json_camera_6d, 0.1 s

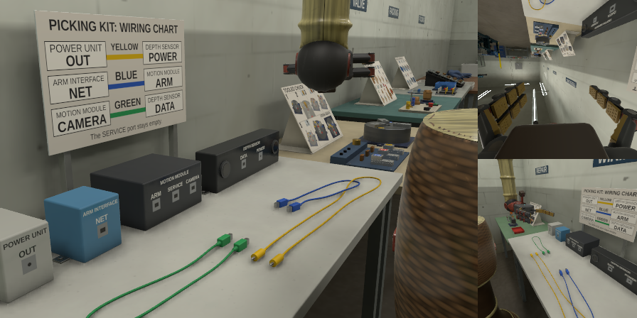R 192 -193 964, 23 -17 96, -97 0 23, 132. Base. Camera 405, 1 -97 -25
{"arm": {"position": [0.192, -0.193, 0.964], "rotation": [0.042, 0.985, 0.167, -0.973, 0.002, 0.233], "gripper": 0.132}, "base": [0.000, 0.000, 0.000]}

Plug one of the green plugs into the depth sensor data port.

{"arm": {"position": [0.177, -0.183, 0.956], "rotation": [-0.132, 0.980, 0.149, -0.965, -0.161, 0.208], "gripper": 0.092}, "base": [0.000, 0.000, 0.000]}
